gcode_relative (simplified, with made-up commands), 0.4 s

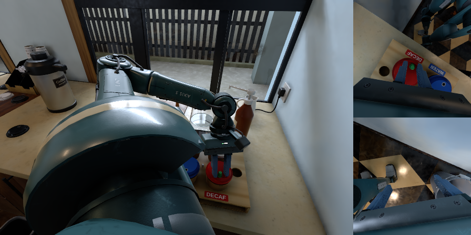R 91 -360 488, 0 -1 -100, 2 -100 1, 110. L 290 327 985, -8 -33 -94, -97 23 0, 25. Base. Head 70 36. Camera 59 82 1419, 28 76 -59, 94 -34 0

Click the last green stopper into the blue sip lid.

T2 G91 G1 X-0.6 Y4.5 Z25.5
